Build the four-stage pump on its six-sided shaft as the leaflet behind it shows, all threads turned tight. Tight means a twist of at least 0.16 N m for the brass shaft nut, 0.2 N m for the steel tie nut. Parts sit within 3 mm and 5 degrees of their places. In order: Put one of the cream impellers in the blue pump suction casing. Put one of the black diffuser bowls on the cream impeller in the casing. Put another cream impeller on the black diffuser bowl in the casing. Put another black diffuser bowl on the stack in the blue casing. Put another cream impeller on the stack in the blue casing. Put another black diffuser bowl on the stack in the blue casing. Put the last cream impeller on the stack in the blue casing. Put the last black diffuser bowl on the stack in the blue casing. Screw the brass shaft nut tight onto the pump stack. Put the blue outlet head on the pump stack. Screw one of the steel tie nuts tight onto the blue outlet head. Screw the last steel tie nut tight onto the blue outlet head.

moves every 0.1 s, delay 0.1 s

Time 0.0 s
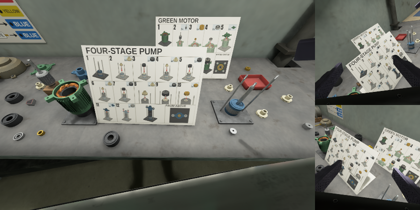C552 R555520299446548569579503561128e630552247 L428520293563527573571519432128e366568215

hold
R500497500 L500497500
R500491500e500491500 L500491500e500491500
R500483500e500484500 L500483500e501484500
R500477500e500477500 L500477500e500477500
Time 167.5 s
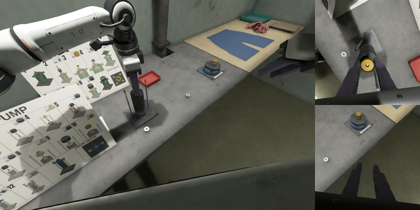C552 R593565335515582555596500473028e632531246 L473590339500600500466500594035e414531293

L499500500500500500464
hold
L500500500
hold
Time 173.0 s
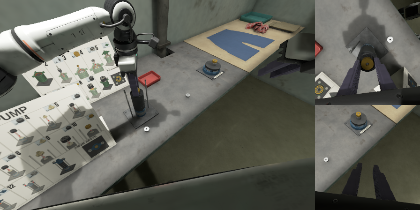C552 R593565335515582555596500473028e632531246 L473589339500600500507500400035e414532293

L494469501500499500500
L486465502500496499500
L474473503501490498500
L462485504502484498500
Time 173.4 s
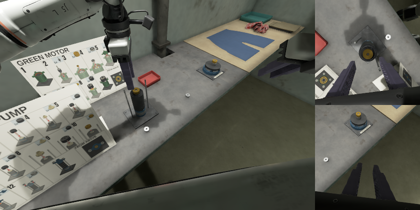C552 R593565335515582555596500474028e632531246 L469576340501600500512500401060e412526292

L455493506503482498500
L452496506503482499500
L451497506502481499500
L451497506502481498500
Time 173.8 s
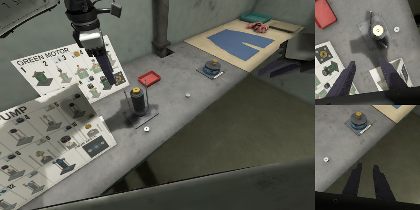C552 R593565335515582555596500474028e632531246 L449573342503600505538504408060e399525286

L451497506503482498500
L451497506503482498500
L451497506503481498500
L451497507503481499500
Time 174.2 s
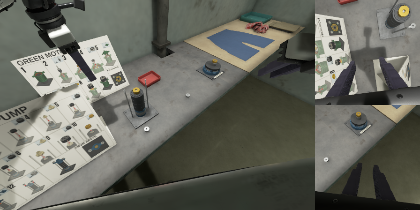C552 R593565335515582555596500474028e632531246 L427572345505599510563505422060e387526278

L451496507503482499500
L451496506503482498500
L451497506503482498500
L450497506502482499500
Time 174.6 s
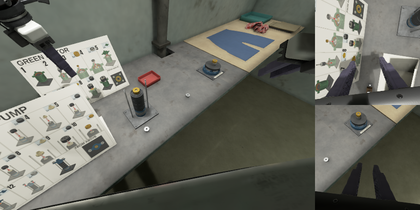C552 R593565335515582555596500474028e632531246 L406570348504599516582506443060e379527271

L450496506503481499500
L451496506503481498500
L451497506503482498500
L451498505503482499500
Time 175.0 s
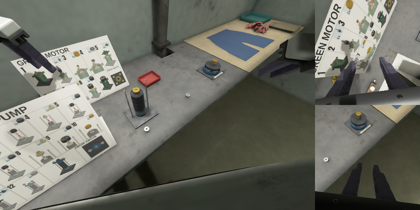C552 R593565335515582555596500474028e632531246 L384568351502598520595504469060e375527267

L453499502503481499500
L454500499503481499500
L455501496503482499500
L457503493503482499500
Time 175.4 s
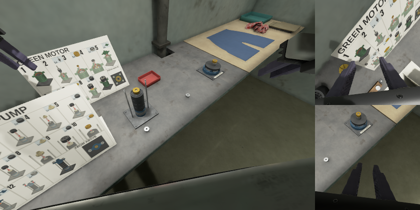C552 R593565335515582555596500474028e632531246 L365568352499597524600503493060e374526265

L459505490503481499500
L460507487503481500500
L462508483503482501500
L463510479502482502500
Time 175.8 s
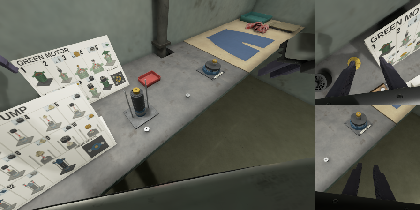C552 R593565335515582555596500474028e632531246 L345571347492596527597500525060e371527260

L465512476502481503500
L467513473502481504500
L469515470502482504500
L470516467502482503500
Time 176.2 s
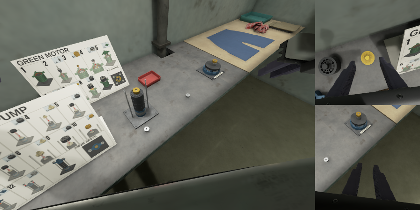C552 R593565335515582555596500474028e632531246 L331575338482595527587503549060e365531250

L471517463502482502500
L473518461502482503500
L474519461501482503500
L473519461501481503500
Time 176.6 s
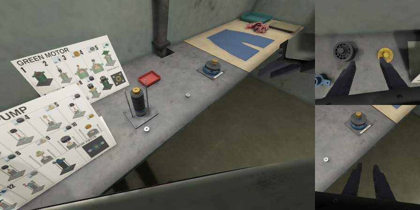C552 R593565335515582555596500474028e632531246 L317584320469592523568505573060e360534235

L473519460502481503500
L474519460502482503500
L474519460502482502500
L474519461502482502500
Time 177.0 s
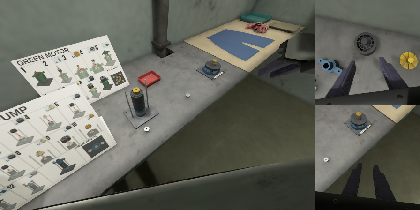C552 R593565335515582555596500474028e632531246 L305592303460590515544505590060e358536223

L473518460501482503500
L474518460501481503500
L474519460502481503500
L474519460502482503500
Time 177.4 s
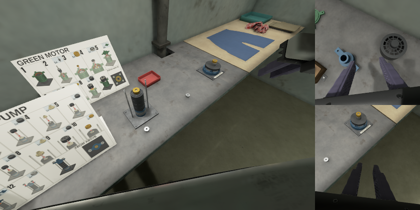C552 R593565335515582555596500474028e632531246 L295600287454589506521504598060e358536215

L476518461501483503500
L478516465501484503500
L483512473501487502500
L489508481501491501500
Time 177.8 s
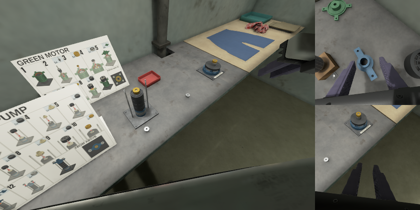C552 R593565335515582555596500474028e632531246 L282608269450586495492501600060e359536212

L495504490
L498501497500499501500
hold
hold
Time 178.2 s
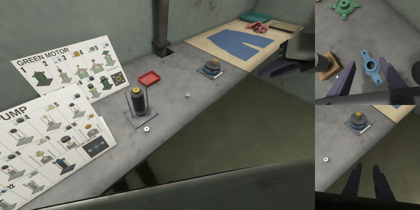C552 R593565335515582555596500473028e632531246 L280610265449586493486500599060e359536211

L499508503500502500500
L498516505500504500500
L498521504
L499522502
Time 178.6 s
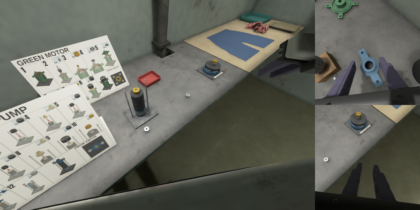C552 R593565335515582555596500474028e632531246 L280614267449586494489500599060e359537212

L500520501
L500515501
L500507500
hold
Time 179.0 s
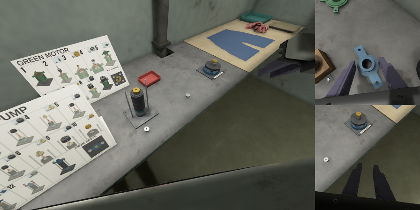C552 R593565335515582555596500474028e632531246 L280622267449586494489500599060e358539215

hold
L500500500500500500460
L500500500500500500460
L500500500500500500460
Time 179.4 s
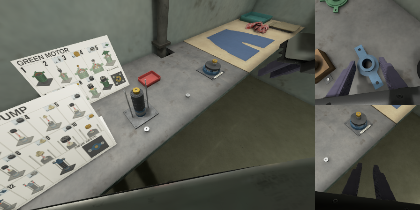C552 R593565335515582555596500473028e632531246 L280622267449586494489500599057e358539215

L500500500500500500460
L500500500500500500490
L500500500500500500490
L500500500500500500490
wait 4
L500490500
L500479500
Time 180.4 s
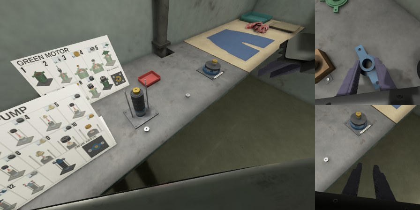C552 R593565335515582555596500473028e632531246 L280622267449586494489500599035e358539215

L499464500
L501453501
L504447502500501500500
L509446503500503500500
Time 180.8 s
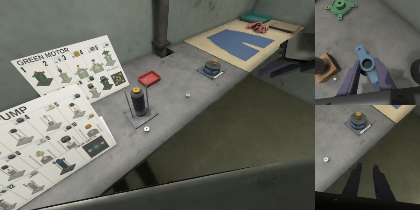C552 R593565335515582555596500473028e632531246 L280608267449586494489500599035e359536212

L515451506500509500500
L521456510500515500500
L527459512500518500500
L530460514500519500500
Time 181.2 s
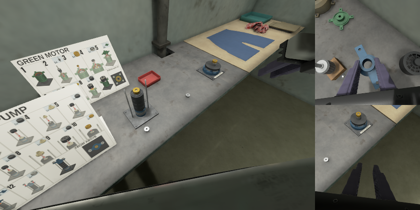C552 R593565335515582555596500473028e632531246 L285589269449586499499500600035e360533205

L531460514500519500500
L532460514501519500500e502502489
L534463515501520500500
L535465515500520500500
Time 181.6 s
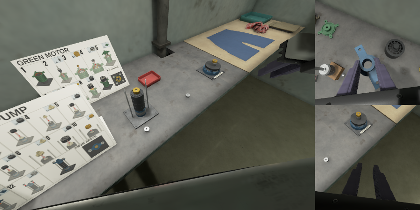C552 R593565335515582555596500473028e632531246 L299570275451586515530500595035e361532198

L538469516500519500500
L541472517500519500500
L542476517500520500500
L543479517500520500500
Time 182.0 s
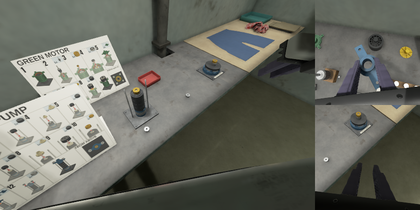C552 R593565335515582555596500473028e632531246 L313558280457586527553500585035e362533197

L543483517501519500500
L544486518501519499500
L545490517500520499500
L546492517500520500500
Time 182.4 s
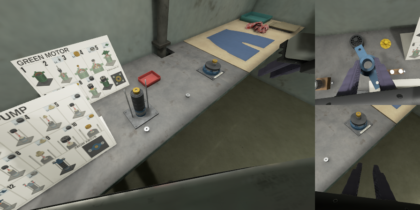C552 R593565335515582555596500473028e632531246 L332550287466586538575501566035e361533198

L548494518501519500500
L550496518501519499500
L550498517500519499500
L551499517500519500500
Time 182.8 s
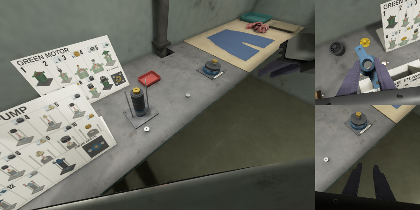C552 R593565335515582555596500473028e632531246 L355547295480586547592500538035e360532202

L551499517500519500500
L551499516500519500500
L551499516500519499500
L551499516500519499500
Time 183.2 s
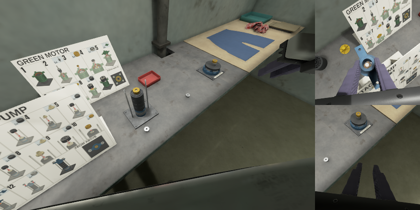C552 R593565335515582555596500473028e632531246 L377547302494586551600501510035e359532210

L550498516501519500500e500498527
L550498515501519500500e501495529
L550498515500519499500e502494531
L550499515500519499500e503498534
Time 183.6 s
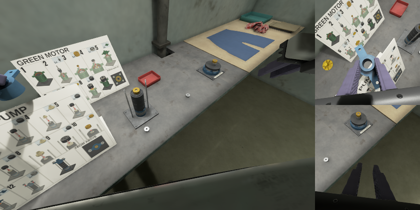C552 R593565335515582555596500473028e632531246 L399547309509586550598500481035e359531223

L550500515501519500500e506497536
L550501514501519500500
L548502514500519499500
L547504513500519499500
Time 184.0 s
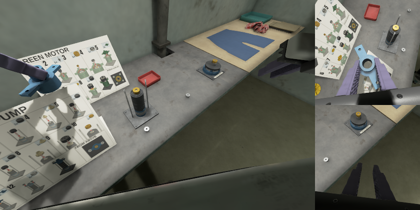C552 R593565335515582555596500473028e632531246 L421547315523586545588500453035e361529239

L546506513501519500500
L546508512501519500500
L546510512500518499500
L547511513500518499500
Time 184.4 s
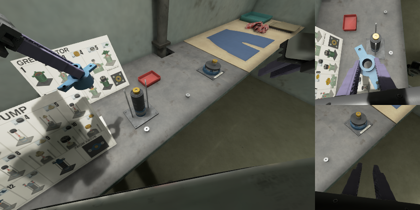C552 R593565335515582555596500473028e632531246 L442551321536586536571500430035e368530255

L546514513501519500500
L545516512501519500500
L543517511501518499500
L538517510500516499500e523507525
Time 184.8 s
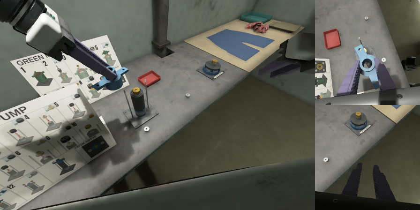C552 R593565335515582555596500473028e632531246 L463557326545586524548500412035e378533271

L529514507500512500500e517504517
L519510504501509500500
L509504502
hold
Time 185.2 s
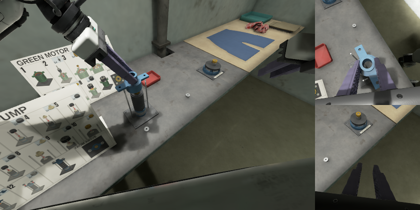C552 R593565335515582555596500473028e632531246 L476564329549586515530500404035e387536279

hold
hold
L498503506
L496507513
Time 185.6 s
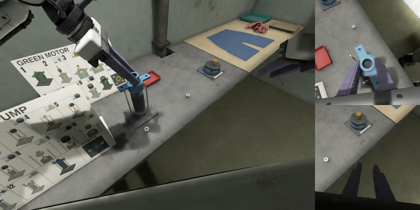C552 R593565335515582555596500473028e632531246 L477564329549586515529500404035e387536279

L494512519500499499500
L494515521
L496516516
L498514509
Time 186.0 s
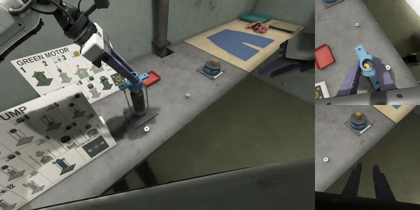C552 R593565335515582555596500473028e632531246 L475569336549586515530499405035e388539280

L499511503
L499508500
L499507499
L500506499
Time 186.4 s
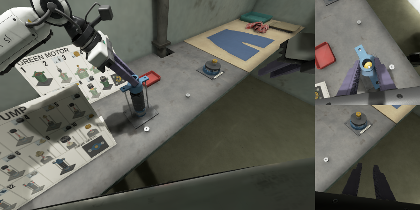C552 R593565335515582555596500473028e632531246 L474575339549586515530500405035e389542280

L500503500
hold
hold
L500502499
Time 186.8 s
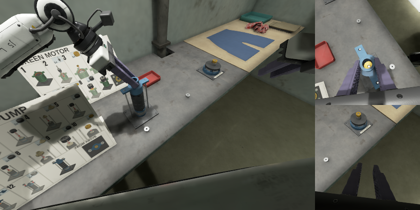C552 R593565335515582555596500473028e632531246 L474577339549586515530500405035e388543280

L500505499
L500507499
L500506500
L500503500
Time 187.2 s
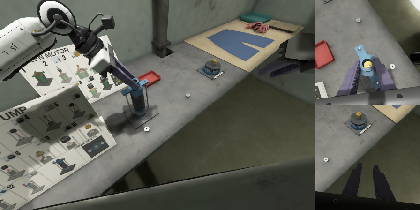C552 R593565335515582555596500473028e632531246 L474580339549586515530500405035e388544279

hold
hold
L500502500500500500510
L500501500500500500508
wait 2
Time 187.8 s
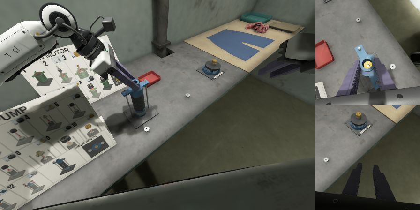C552 R593565335515582555596500473028e632531246 L474580339550585516530500405035e388544279

hold
hold
hold
hold
R496502500500497500515 L495492498
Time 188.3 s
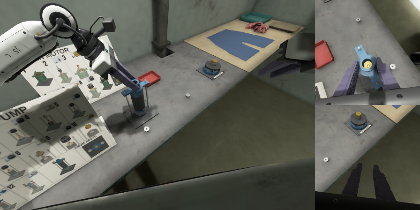C552 R593565335515582555596500473028e632531246 L474581339550585515530500405043e388544279

R491504499499493499500 L490483497
R486506497498489498500 L483473494
R482508497497485499500 L477469492499498500500
R479509496497483499500 L476473493500492500500
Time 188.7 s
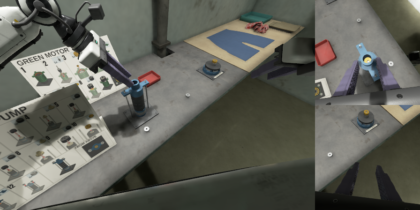C552 R588567334509583555599498486043e632531246 L469572337549585516530500405043e386541278

R478509496497482498500 L479481494500486500500
R477510496497482498500 L479486494500483500500
R477511496497482498500 L477487495500482499500
R477510496497482498500 L477487494500482499500
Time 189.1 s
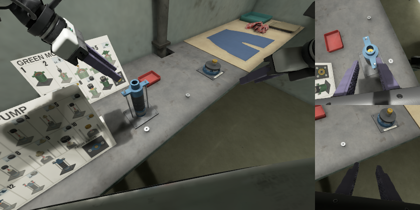C552 R578571333497585552599495513043e632531246 L459564335545585526550500413043e378537271

R477510496497482498500 L476488494500482500500
R478510496497482498500 L475489494501482500500
R478510495497482498500 L474489493501482499500
R479510495497482498500 L472490492500482499500
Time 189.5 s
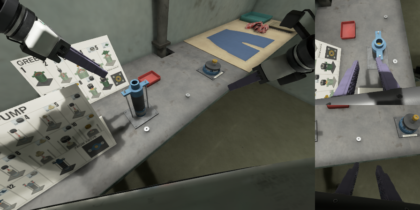C552 R568576331487588545591493540043e632533250 L448558332537584539572501431043e372534263

R478510495497482499500 L471491491500483500500
R478510495497482499500 L469492490500483500500
R479510495497482498500 L468494490500482500500
R479510494497482498500 L471495491500482500500
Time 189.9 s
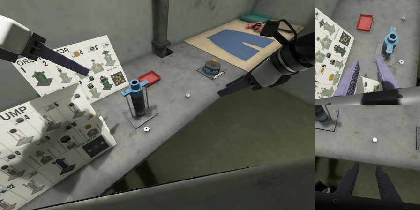C552 R559580329477590536577493564043e630535256 L434555328526584548588500453043e366532253

R479510494497482498500 L476496493500482500500
R479510495497482498500 L478497494501482500500
R479510495497482498500 L477498493501482500500e496493487
R479510494497482498500 L476498492500482500500e496494488
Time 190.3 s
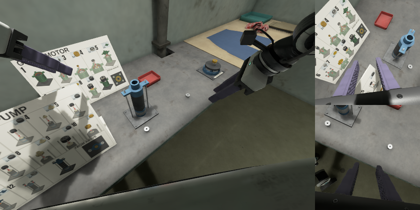C552 R549585327472593525556495583043e628539265 L423553325512583555598500479043e363531247

R480510494497482498500e490505521 L475498492500482501500
R480510495497482498500e489506521 L475499492500482501500
R479509495497482498500 L475499491501482500500
R479511494497482498500 L476499491501483500500
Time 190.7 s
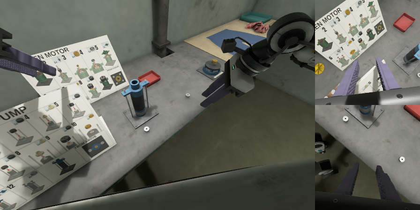C552 R540589324470595512530498595043e623542274 L412552322496583556600500506043e362529242

R480510494498482498500 L477500492500485500500
R481510495500482498500 L482500494500488500500
R481510496501482497500 L487500495500492501500
R481510496502482497500 L493500497500496501500
